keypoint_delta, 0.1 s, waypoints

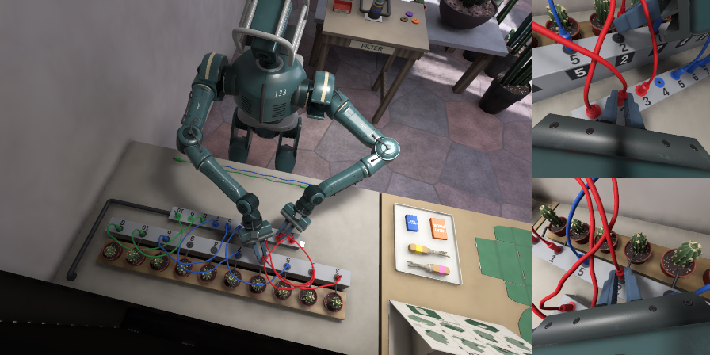R 43 1002 243, 26 70 -66, -92 -1 -38, 13. L 118 1045 340, -52 69 -50, -68 1 73, 13. Base. Camera 1919, 5 87 49, 100 -6 0

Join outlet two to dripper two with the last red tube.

R499529501489501496513501506 L500525499510501492493502511 B500500500
